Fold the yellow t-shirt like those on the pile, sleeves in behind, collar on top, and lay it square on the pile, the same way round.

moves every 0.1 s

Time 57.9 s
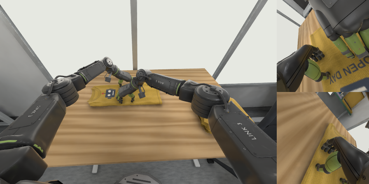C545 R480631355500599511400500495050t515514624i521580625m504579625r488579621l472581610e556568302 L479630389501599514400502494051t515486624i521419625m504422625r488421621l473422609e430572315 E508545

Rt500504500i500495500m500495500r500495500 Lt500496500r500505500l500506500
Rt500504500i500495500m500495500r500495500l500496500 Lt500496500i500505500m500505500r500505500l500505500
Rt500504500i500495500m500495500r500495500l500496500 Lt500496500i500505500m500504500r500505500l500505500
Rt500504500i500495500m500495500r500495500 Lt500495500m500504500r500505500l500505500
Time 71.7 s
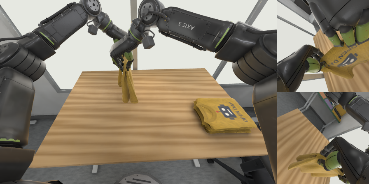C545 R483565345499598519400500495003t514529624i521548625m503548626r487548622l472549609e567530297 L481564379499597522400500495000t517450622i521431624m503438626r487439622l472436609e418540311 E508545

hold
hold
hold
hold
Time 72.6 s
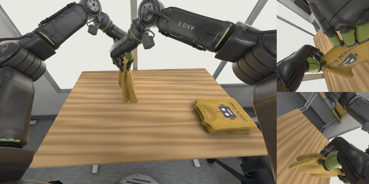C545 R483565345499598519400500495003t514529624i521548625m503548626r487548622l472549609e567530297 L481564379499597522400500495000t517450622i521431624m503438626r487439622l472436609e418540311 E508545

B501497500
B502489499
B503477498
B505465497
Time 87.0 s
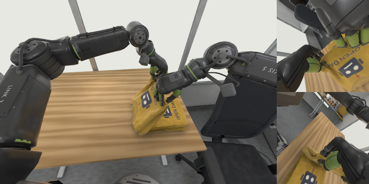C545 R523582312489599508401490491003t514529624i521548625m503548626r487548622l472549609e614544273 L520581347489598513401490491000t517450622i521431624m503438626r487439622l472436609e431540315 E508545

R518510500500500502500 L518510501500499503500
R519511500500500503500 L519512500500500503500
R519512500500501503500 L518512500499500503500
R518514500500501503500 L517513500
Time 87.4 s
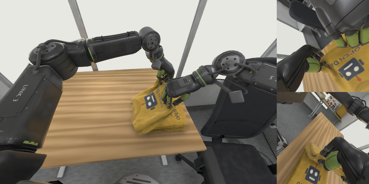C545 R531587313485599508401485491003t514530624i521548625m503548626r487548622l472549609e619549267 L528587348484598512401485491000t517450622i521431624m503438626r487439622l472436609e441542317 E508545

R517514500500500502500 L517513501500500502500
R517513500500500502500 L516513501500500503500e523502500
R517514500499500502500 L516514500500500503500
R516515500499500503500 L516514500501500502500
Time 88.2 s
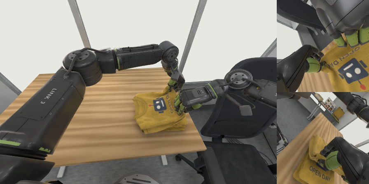C545 R544600314477597507403478492003t514530624i521548625m503548626r487548622l472549609e625558257 L541599349477597512403478492000t517450622i521431624m503438626r487439622l472436609e459547316 E508545

R513516500500500502500 L513515500
R510514499500500502500 L510513500500500502500
R507511499 L507511500
R505507500500500501500 L505507500
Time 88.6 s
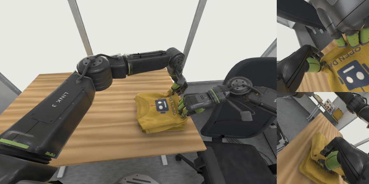C545 R550607314474596507404475491003t514530624i521548625m503548626r487548622l472549609e626561254 L547607349473596511404474491000t517450622i521431624m503438626r487439622l472436609e466551315 E508545

R502503499 L503504500500500500500e507508498
R500501499 Le504509499
hold
R499499499
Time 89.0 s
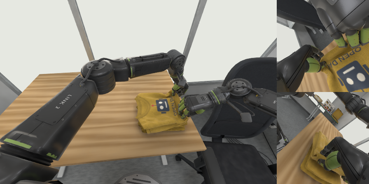C545 R551609314473596507404474491003t514530624i521548625m503548626r487548622l472549609e626562254 L548608349473596511404474492000t517450622i521431624m503438626r487439622l472436609e468554315 E508545

hold
hold
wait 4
R501501499500500501500 L500501499500500501500
R503503499 L503503499500500502500
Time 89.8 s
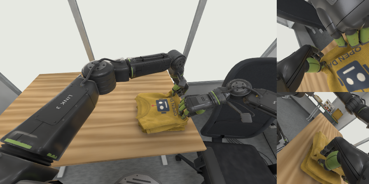C545 R551609314473596507404473491003t514530624i521548625m503549626r487548622l472549609e627562254 L548609349473596511404474492000t517450622i521431624m503438626r487439622l472436609e469554314 E508545

R507506499499500502500 L506507500501500503500
R509508499499500503500 L508508501501499503500
R507508499500500503500 L507507500500499502500
R504505499500500502500 L504505499500500502500
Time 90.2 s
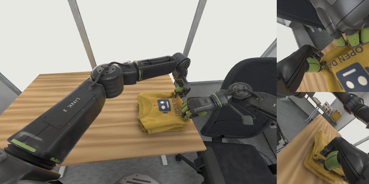C545 R554613314468595506405469491003t514530624i521548625m503549626r487548622l472549609e627564252 L551612350468594511405469491000t517450622i521431624m503438626r487439622l472436609e475555312 E508545

hold
hold
hold
hold
Rt505533486i498483491m502491494r500501500l500502501 Lt502477486i499512497m501511495r500498500
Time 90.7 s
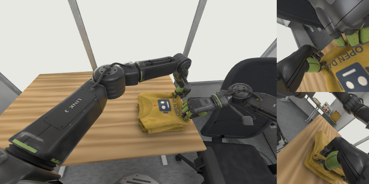C545 R555613314468595506405469491004t514530624i521548625m503549626r487548622l472549609e627564252 L552613350468594511405468491000t517450622i521431624m503438626r487439622l472436609e477556312 E508545

Rt503517494i500500499m501506499r500507500l498510502 Lt500497497i499505499m501502498r500494500l500495500
Rt501497499i500516501m499522501r499522500l499520501 Lt498522502i500498501m501491499r500490500l500489500
Rt500488500i500523500m498522499r499524500l500521500 Lt498528503i500495501m501488500r500490500l500489500
Rt501484502i499522499m499516499r501517499 Lt498531502i500494501m500488500r500492500l501493500
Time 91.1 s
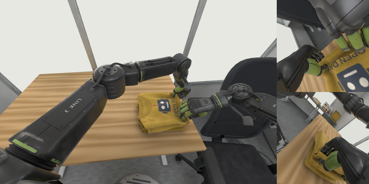C545 R555613314468595505405469491022t515528623i521563626m504567626r486567622l471568610e627564252 L552613350468594511405468491022t516467624i521429625m504431625r487429622l472426609e476556312 E508545

Rt500490501i500513499m500508499r501508499l501508499 Lt499516500m500495500
Rt500497501i500504500m500503500l501505499 Lt500505500i500499500
Rt500501500i500499500r500501500 Lt500499500
hold
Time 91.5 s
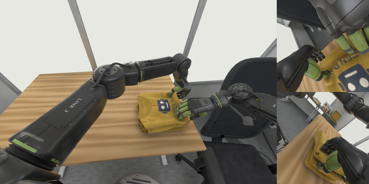C545 R555613314468595506405469491041t515519625i521575625m504574625r487575621l472577609e627564252 L552613350468594511405468491040t515481624i521426625m504425625r487425622l473423609e476556312 E508545

hold
hold
L499499499
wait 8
R498500500 L497499500
R497500500
hold
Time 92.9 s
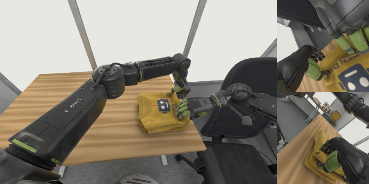C545 R554614314468595506405469491040t515519624i521574625m504574625r487575622l472577609e627565252 L551613350468594511405468491040t515481624i521426625m504425625r487425622l473423609e476556312 E508545

hold
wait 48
R500496499 L500496499
R501492499501500499500 L502493499500500499500
R502487499501501498500 L504488499500500498500
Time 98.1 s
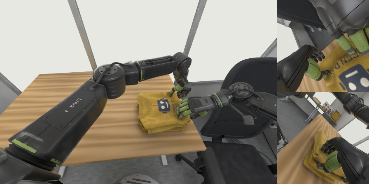C545 R555611314469595506405470491040t515519624i521574625m504574625r487575622l472577609e627564252 L552611350468594511405469491040t515481624i521426625m504425625r487425622l473423609e476555311 E508545

R503482499500501497500 L506483499500500497500
R504476499500500496500 L505476499500500495500
R505473499501500495500 L502472499501500494500
R505472499501502494500 L495468499502498492500e480484507
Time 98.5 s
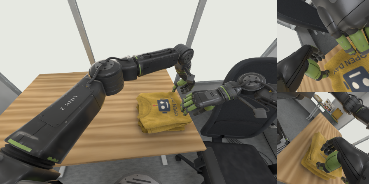C545 R557603314474596507404475492040t515519624i521574625m504574625r487575622l472577609e628560251 L554603350474596512404475491040t515481624i521426625m504425625r487425622l473423609e475552312 E508545

R504471498500504493500 L488465499503495489500e465481510
R502471497500505493500 L479463499503494487500
R502474497500506493500 L472465498503494487500
R502477497500506494500e501486496 L469470498503493488500
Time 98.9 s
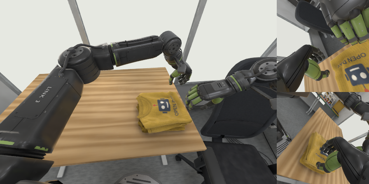C545 R560590313486599509401486500040t515519624i521574625m504574625r487575622l472577609e629554249 L546586350493598516402496481040t515481624i521426625m504425625r487425622l473423609e456544316 E508545

R503479496500507495500 L468476497503492489500
R505481496500509497500 L468482497502491492500
R506483496500510499500 L468486496501490495500
R506483496500511501500 L468488496501489496500
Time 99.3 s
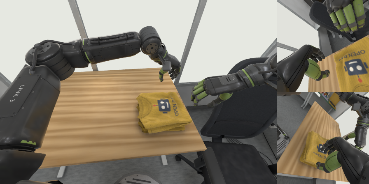C545 R563583312491599510402490514040t515519624i521574625m504574625r487575622l472577609e630551245 L533579349501598519406507467040t515481624i521426625m504425625r487425622l473423609e437541316 E508545

R506484496500511501500 L466488496501489497500
R506485496500511501500 L464489496500489497500e466493491
R506486496500512501500 L462490496500489496500e465494489
R506487495500512501500 L460492495501489496500e463497487
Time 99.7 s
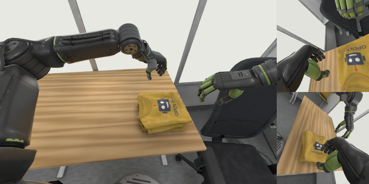C545 R566577311491599512406488531040t515519624i521574625m504574625r487575622l472577609e631550239 L517574348504598520413513452040t515481624i521426625m504425625r487425622l473423609e421539313 E508545

R507488495500511501500 L459493494501489497500
R507489496500511501500 L458494494501490497500
R507491496500510501500 L459495494500490497500
R506494496500509501500 L463497495500491498500
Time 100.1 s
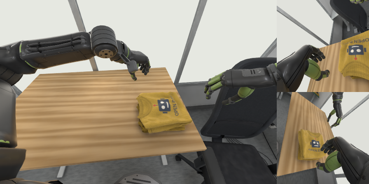C545 R569573309491599513411486544040t515519624i521574625m504574625r487575622l472577609e632550233 L501573346505597522422518441040t515481624i521426625m504425625r487425622l473423609e405540305 E508545

R505496496500507500500 L470498496500493498500
R503497497500505500500 L479499497500495499500
R502498499500503500500 L487499498
R501499499 L494499498500499500500
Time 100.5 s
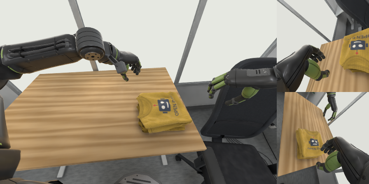C545 R571572309492599514416486552040t515519624i521574625m504574625r487575622l472577609e633550231 L492572345505597523427519435040t515481624i521426625m504425625r487425622l473423609e397541301 E508545

hold
hold
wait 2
R499498499500501500500t500488500i500512500m500512500r500512500l500511500 L498499499t500512500i500488500m500488500r500488500l500488500
R499498498t500476500i500524500m500520501r500521500l501519497 L497498498501499499500t500524500i500476500m500480501r500478500l500481497
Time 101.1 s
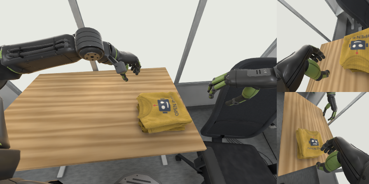C545 R571572309492599514416486552041t515519624i521575625m504575625r487576622l472578609e633550230 L492572345505597523427519434041t515481624i521425625m504425625r487424622l473423609e397541300 E508545

R499497497500501500500t500471499i500526500m500527500r500525501l500522494 L494497497501498499500t500529499i500475500m500472500r500475500l500479494
R499495496500502501500m500520499r500519500 L492496496500498499500m500480499r500483499
R499494496501503501500i500507499r500511499l500508496 L489495495500497499500i500492498m500489499r500491499l500492496e492496492
R499493495501504501500i500503499 L487495494500496499500r500495500l499496498
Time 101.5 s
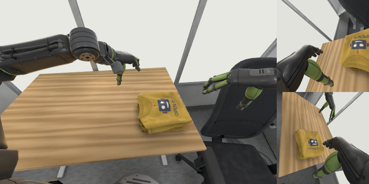C545 R571571308492599514417485554096t515489623i521603625m504604625r487604622l472602604e633551229 L489571344506597523429521433096t515511623i521398625m504396625r487397622l473399604e394541298 E508545

R500493495501504501500l500502499 L486495493500496499500
R500493495500504501500 L486495494500496499500
R500493495500504501500 L486494494500495499500
R500493494501503501500 L487494494500495499500
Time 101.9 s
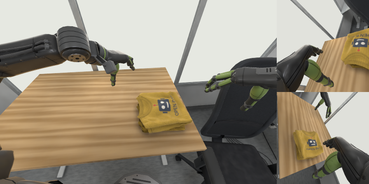C545 R572568306491598515421483560096t515488623i521605624m503606625r487607622l472604602e633551226 L483569341506597524435522427096t515512623i521397625m504394625r487393622l472396602e390541294 E508545

R499493494501503501500 L486494494501496498500
R499493495500504501500 L486495494501496499500
R500493495500504501500 L486495494500495499500
R500493495501504501500 L486495494500495499500
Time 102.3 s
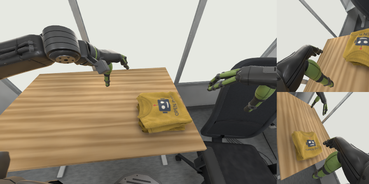C545 R572565304490598517425482564096t515488623i521605624m503606625r487607622l472604602e633551224 L477567339506597525441524423096t515512623i521396625m504394625r487393622l472396602e386541289 E508545

R500493495501504501500 L487495494500496499500
R499493495500504501500 L488495494500496499500
R500494496500503501500 L489495495500497499500
R500495497500502500500 L491496496500497499500
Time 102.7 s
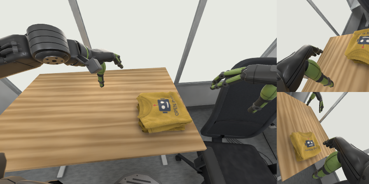C545 R572563302490598518429480568096t515488623i521605624m503606625r487607622l472604602e633551222 L472565337507596526445525420096t515512623i521396625m504394625r487393622l472396602e382542285 E508545

R499497497500501500500 L494497497
R499498498500501500500 L496498499
hold
hold
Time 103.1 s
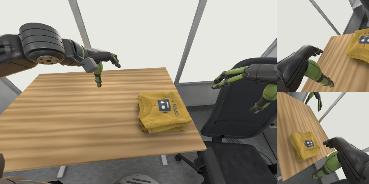C545 R572562301490598518430480569096t515488623i521605624m503606625r487607622l472604602e633551222 L470565336507596526447525419096t515512623i521396625m504394625r487393622l472396602e381542284 E508545

hold
hold
hold
hold
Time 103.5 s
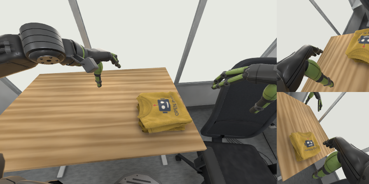C545 R572562301490598518430480569096t515488623i521605624m503606625r487607622l472604602e633551222 L470565336507596526447525419096t515512623i521396625m504394625r487393622l472396602e381542284 E508545

L500500500
hold
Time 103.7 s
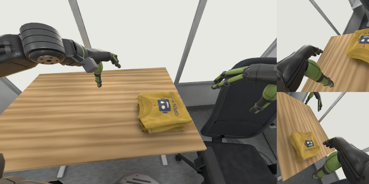C545 R572562301490598518430480569096t515488623i521605624m503606625r487607622l472604602e633551222 L470565336507596526447525419096t515512623i521396625m504394625r487393622l472396602e381542284 E508545

hold
hold
hold
hold
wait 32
done
